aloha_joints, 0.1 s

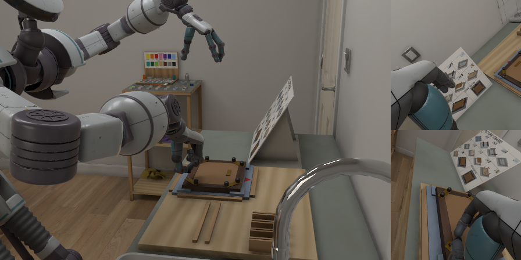R joints 113 42 -95 124 62 -51 32, 593 43 74, 1 2 -100, 52 85 3, 1, tips 24 41 133, 27 70 136, 9 56 79. L joints 83 95 -27 119 98 -76 14, 553 475 371, 0 0 -100, -97 25 0, 119, tips 21 14 152, 30 -130 154, 6 -130 154. Torso joints 417. Base. Camera 855 -1153 574, -19 94 -29, 98 19 -2
[1.445, 1.662, -0.471, 2.079, 1.705, -1.321, 0.237, 1.00, 0.021, 0.014, 0.152, 0.030, -0.130, 0.154, 0.006, -0.130, 0.154, 1.971, 0.729, -1.655, 2.159, 1.088, -0.885, 0.550, 0.01, 0.024, 0.041, 0.133, 0.027, 0.070, 0.136, 0.009, 0.056, 0.079, 0.417, 0.000, 0.000, 0.000]

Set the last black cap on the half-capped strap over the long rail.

[1.445, 1.663, -0.472, 2.079, 1.706, -1.320, 0.236, 1.00, 0.021, 0.013, 0.152, 0.030, -0.130, 0.154, 0.006, -0.130, 0.154, 1.967, 0.729, -1.657, 2.154, 1.106, -0.869, 0.522, 0.00, 0.025, 0.046, 0.132, 0.028, 0.065, 0.133, 0.009, 0.056, 0.079, 0.417, 0.000, 0.000, 0.000]
